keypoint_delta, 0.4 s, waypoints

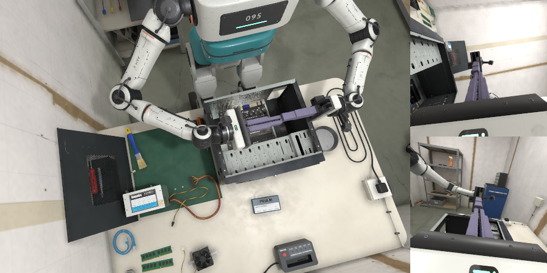R 232 764 230, 96 14 25, 25 0 -97, 5. L 256 759 240, -96 -14 -25, 14 -99 3, 1. Base. Camera 1802, -1 97 22, 100 1 0

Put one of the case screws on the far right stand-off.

R500500501500500495498500505 L500500500502485499498515498 B500500500
